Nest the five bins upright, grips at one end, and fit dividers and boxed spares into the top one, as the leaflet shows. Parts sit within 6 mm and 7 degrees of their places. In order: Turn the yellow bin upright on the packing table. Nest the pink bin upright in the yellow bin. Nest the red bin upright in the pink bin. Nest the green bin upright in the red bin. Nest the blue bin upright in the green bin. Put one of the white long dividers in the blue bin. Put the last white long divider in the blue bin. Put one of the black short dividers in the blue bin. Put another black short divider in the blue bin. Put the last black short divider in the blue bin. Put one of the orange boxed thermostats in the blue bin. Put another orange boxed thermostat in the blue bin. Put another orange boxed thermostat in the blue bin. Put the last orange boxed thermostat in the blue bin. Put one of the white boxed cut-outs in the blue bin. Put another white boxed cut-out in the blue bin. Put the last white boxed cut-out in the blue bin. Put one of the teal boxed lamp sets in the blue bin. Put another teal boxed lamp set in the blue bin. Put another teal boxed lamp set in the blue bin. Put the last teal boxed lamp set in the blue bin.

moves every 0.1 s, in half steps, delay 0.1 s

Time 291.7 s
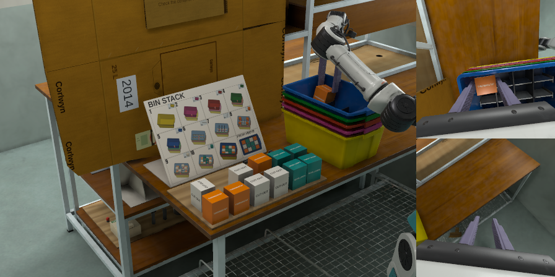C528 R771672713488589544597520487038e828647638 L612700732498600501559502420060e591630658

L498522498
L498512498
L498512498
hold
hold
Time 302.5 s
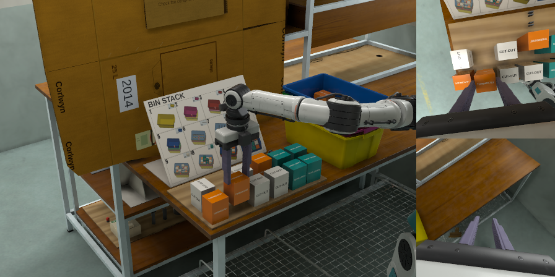C528 R771671712488589544597520487038e828647638 L518714599499600500582500557060e581646558

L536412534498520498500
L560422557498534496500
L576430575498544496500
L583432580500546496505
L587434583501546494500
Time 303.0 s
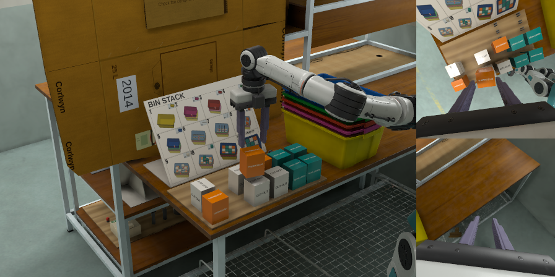C528 R771671712488589544597520486038e828647638 L533691613500600499595500532061e583638560

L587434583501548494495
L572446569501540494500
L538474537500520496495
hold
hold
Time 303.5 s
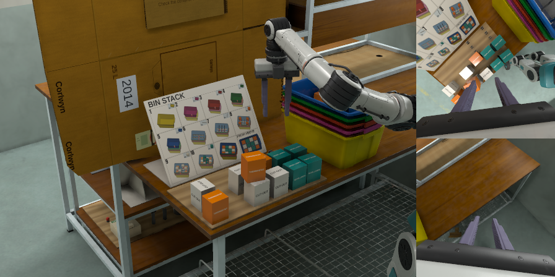C528 R772671713488589544597520487038e828647638 L550678629502600497600498500050e581633566

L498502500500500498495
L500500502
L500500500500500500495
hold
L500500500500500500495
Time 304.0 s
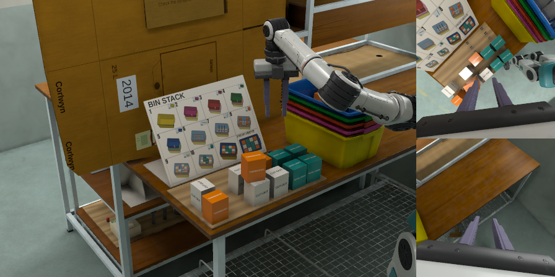C528 R771671712488589544597520487038e828647638 L549678629503600497600497500040e580633567

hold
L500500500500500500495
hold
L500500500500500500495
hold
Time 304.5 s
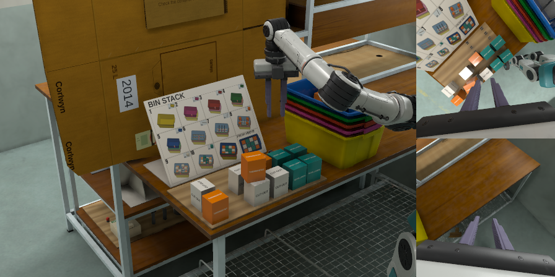C528 R771671712488589544597520487038e828647638 L550678629503600498600497500025e580633567

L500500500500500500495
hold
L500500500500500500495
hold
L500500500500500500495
